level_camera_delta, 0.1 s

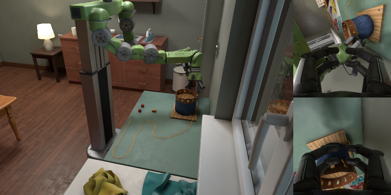R 334 725 1342, 2 95 -31, 84 -18 -51, 14, tips 18 -15 131, 18 15 131, -18 15 130, -18 -15 130. L 297 609 1453, -11 25 -96, 37 91 19, 13, tips 18 15 131, 18 -15 131, -18 -15 131, -18 15 131. Base. Camera 1638, 0 49 87, 100 0 0

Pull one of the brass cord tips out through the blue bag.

R504498495498508497491t500505500i500496500m500496500r500504500 L500500500500500500501t500500500i500500500m500500500r500500500 B500500500
